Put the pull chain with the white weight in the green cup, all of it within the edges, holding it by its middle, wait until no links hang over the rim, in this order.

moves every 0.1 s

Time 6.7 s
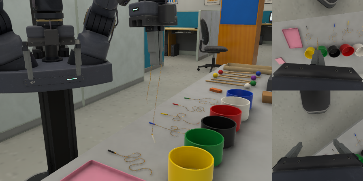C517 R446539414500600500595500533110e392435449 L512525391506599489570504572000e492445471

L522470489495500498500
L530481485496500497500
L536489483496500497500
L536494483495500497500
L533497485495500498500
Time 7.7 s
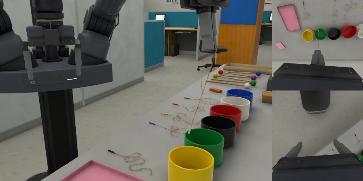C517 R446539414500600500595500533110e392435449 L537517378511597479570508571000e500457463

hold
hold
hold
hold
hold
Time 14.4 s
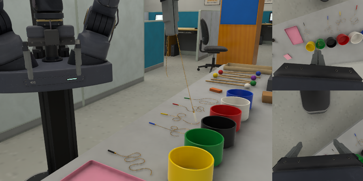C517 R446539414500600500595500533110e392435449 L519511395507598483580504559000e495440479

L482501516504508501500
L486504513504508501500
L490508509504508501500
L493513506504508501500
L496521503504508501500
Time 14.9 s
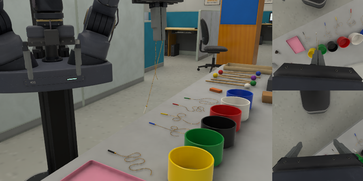C517 R446539414500600500595500533110e392435449 L513514399504599489588502548000e495439481

L498528502504508501500
L499536501503508501500e510514487
L499542501503508501500
L500545501503509500500
L499546501504509500500
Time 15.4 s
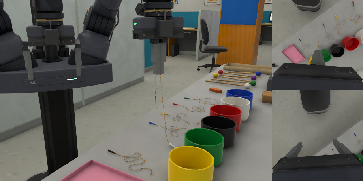C517 R446539414500600500595500533110e392435449 L513537400501600496595500533000e498446474

L499545501503507501500
L499543500502506501500
L498541501502504500500
L495538501501503500500
L490536502
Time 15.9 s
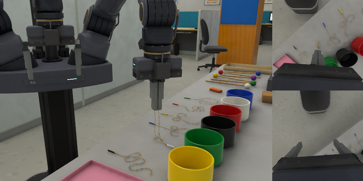C517 R446539414500600500595500533110e392435449 L512559400500600500597500524000e501456465

L486534503
L482529503
L478526503
L476520502
L475516503
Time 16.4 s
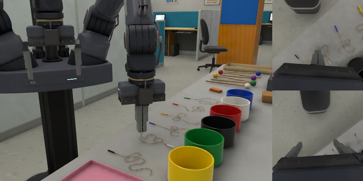C517 R446539414500600500595500533110e392435449 L502574401500600500597500524000e498461459

L478513503
L482510502
L487506502
L490504502
L493502501
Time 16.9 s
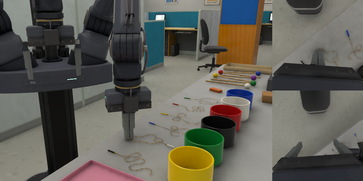C517 R446539414500600500595500533110e392435449 L494578402500600500597500524000e494462456

L496501501500500500514
hold
hold
hold
hold
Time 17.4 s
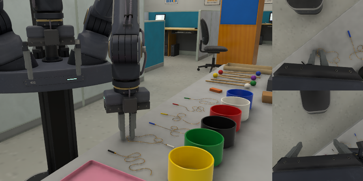C517 R446539414500600500595500533110e392435449 L493578402500600500597500524014e494462456

hold
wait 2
L500496501500497499500
L500493500500493500500
L500493500500487500500
L501494500500482500500
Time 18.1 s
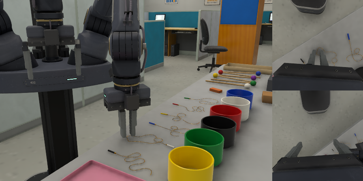C517 R446539414500600500595500533110e392435449 L494576402500600500593500538014e493461456

L502495499500481500500
L505496498500480500500
L506498497500480500500
L507499497500480500500
L507500497500481500500
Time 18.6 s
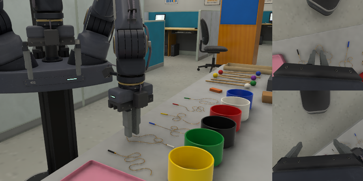C517 R446539414500600500595500533110e392435449 L497575400500600500573500569014e490461456

L507500497500481500500
L507499497500481500500
L508499496500480499500
L507501497500480499500
L506503498500481500500
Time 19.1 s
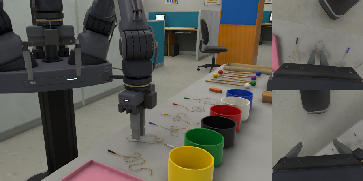C517 R446539414500600500595500533110e392435449 L501576398500600501544499590014e489463454

L504504499499486500500
L502506499500490500500
L500506500500495500500
L500505501
L500503501
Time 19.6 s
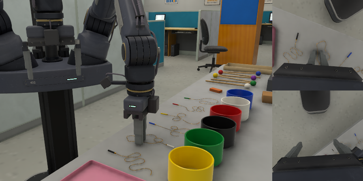C517 R446539414500600500595500533110e392435449 L502579397500600501532499595014e488465452

L500502500
hold
L499500501
L499500501500500500486
hold
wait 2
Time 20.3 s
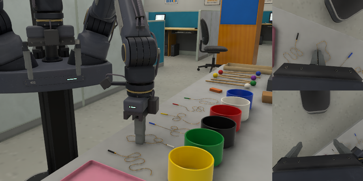C517 R446539414500600500595500533110e392435449 L502579397500600500532500595000e488465452

hold
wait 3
L502496501
L504490500
L508480498
L511472497
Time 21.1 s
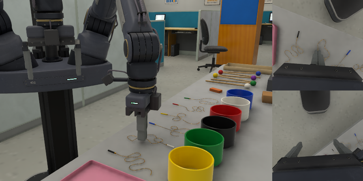C517 R446539414500600500595500533110e392435449 L504575397500600501532499595000e489464453

L515464496
L516460496
L515458497
L514458497499500499500
L510458497497500498500
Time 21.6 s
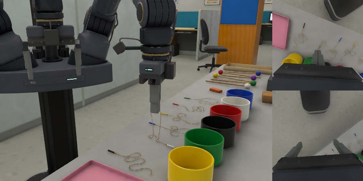C517 R446539414500600500595500533110e392435449 L512555395501600500532500595000e491456459

L506457498496500498500
L502458499496500498500
L500458499496500498500
L502458497495500497500
L506458495495500497500
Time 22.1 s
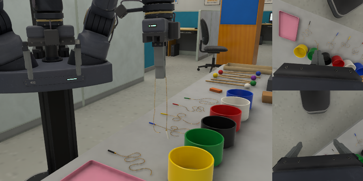C517 R446539414500600500595500533110e392435449 L514533393504600492533506594000e489446468

L513464492495500497500
L519473489495500498500
L526481484495500498500
L531488481495500497500
L530495481495500497500
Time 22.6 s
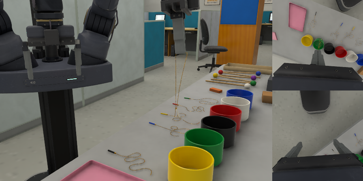C517 R446539414500600500595500533110e392435449 L526520386509598483533513593000e492448468

L526498484496500498500
L522499487497500499500
L516499490498500499500
L510499493
L506499496
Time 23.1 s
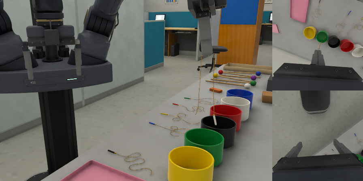C517 R446539414500600500595500533110e392435449 L537520379511597479533517593000e496456462

hold
L500499501
hold
hold
hold
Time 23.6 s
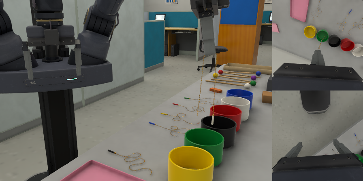C517 R446539414500600500595500533110e392435449 L537520378511597479533517593000e497457462

hold
hold
hold
hold
hold
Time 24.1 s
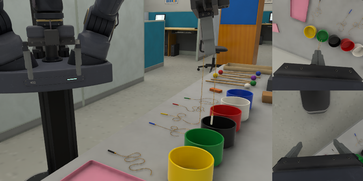C517 R446539414500600500595500533110e392435449 L537520378511597479533517593000e497457462

hold
hold
hold
hold
hold
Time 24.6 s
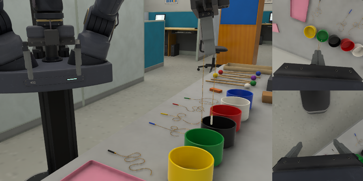C517 R446539414500600500595500533110e392435449 L537520378511597479533517593000e497457462

hold
hold
hold
hold
hold
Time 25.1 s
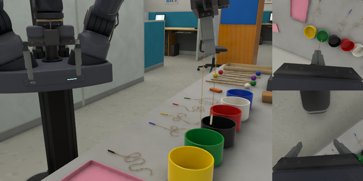C517 R446539414500600500595500533110e392435449 L537520378511597479533517593000e497457462

hold
hold
hold
hold
hold
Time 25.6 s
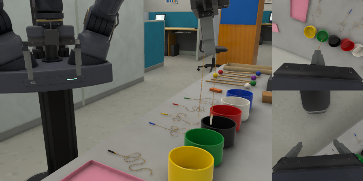C517 R446539414500600500595500533110e392435449 L537520378511597479533517593000e497457462

hold
hold
hold
hold
hold
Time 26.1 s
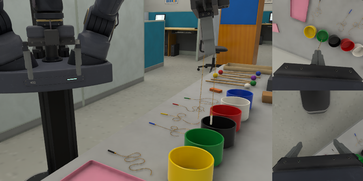C517 R446539414500600500595500533110e392435449 L537520378511597479533517593000e497457462

hold
hold
hold
hold
hold
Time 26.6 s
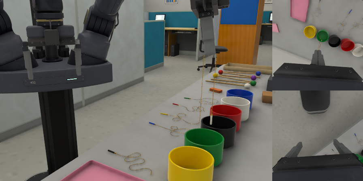C517 R446539414500600500595500533110e392435449 L537520378511597479533517593000e497457462

hold
hold
hold
hold
hold
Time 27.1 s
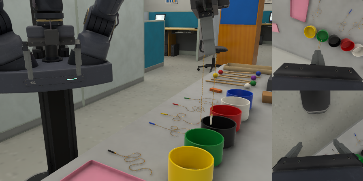C517 R446539414500600500595500533110e392435449 L537520378511597479533517593000e497457462

hold
hold
hold
hold
hold
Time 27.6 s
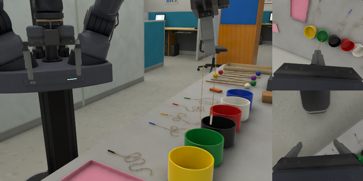C517 R446539414500600500595500533110e392435449 L537520378511597479533517593000e497457462

hold
L499503501
L499509501
L499518501
L499526500
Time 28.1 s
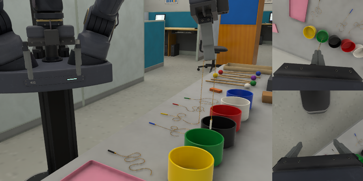C517 R446539414500600500595500533110e392435449 L537524378511597479533517593000e497457461

L499533500
L499536501
L498539501
L498539501
L499538501
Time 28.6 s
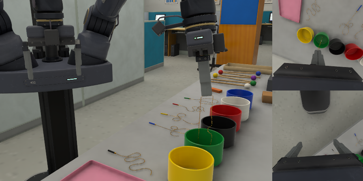C517 R446539414500600500595500533110e392435449 L537541378511597479533517593000e498462458

L499538501
L497539502
L496539502
L496535502
L496529501
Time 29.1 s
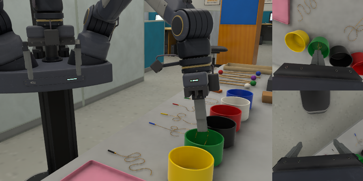C517 R446539414500600500595500533110e392435449 L536564379511597479533516593000e500471454

L497523501
L498518501
L499511501
L498507501
L499502501
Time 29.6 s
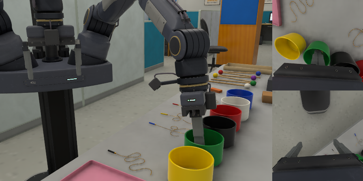C517 R446539414500600500595500533110e392435449 L536573379511597479533517593000e500475452

hold
hold
hold
L499499501500500500515
hold
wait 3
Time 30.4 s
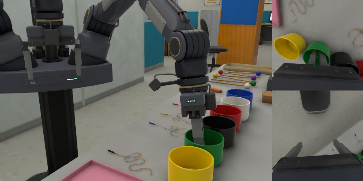C517 R446539414500600500595500533110e392435449 L536573379511597479533517593015e500475452

hold
L499496501
L499490501
L499480501
L499468501
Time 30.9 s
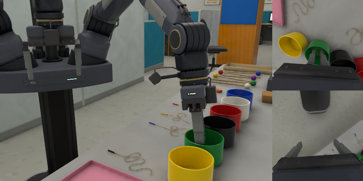C517 R446539414500600500595500533110e392435449 L536568379511597479533517593015e500473453

L499457500
L499449500
L499449501
L499452501
L499462501
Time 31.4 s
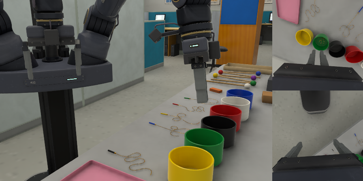C517 R446539414500600500595500533110e392435449 L536543379511597478533517593015e498461459

L500474501
L499487501
hold
hold
hold
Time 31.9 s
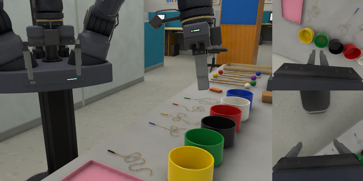C517 R446539414500600500595500533110e392435449 L536538379511597479533517593015e497459460

hold
hold
hold
hold
hold
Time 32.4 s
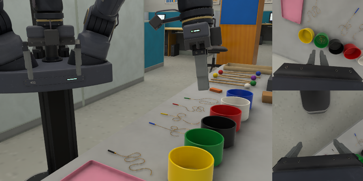C517 R446539414500600500595500533110e392435449 L536538379511597479533517593015e497459460

hold
hold
hold
hold
hold
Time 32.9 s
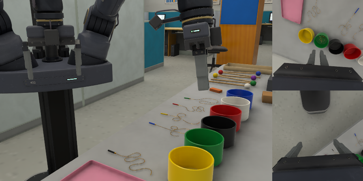C517 R446539414500600500595500533110e392435449 L536538379511597479533517593015e497459460

hold
hold
hold
hold
hold
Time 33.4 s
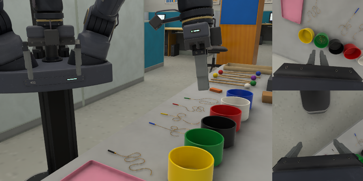C517 R446539414500600500595500533110e392435449 L536538379511597479533517593015e497459460

hold
hold
hold
hold
hold
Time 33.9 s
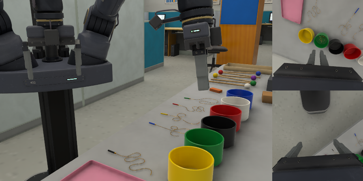C517 R446539414500600500595500533110e392435449 L536538379511597479533517593015e497459460

hold
hold
hold
hold
hold
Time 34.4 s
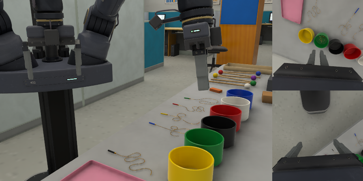C517 R446539414500600500595500533110e392435449 L536538379511597479533517593015e497459460

done
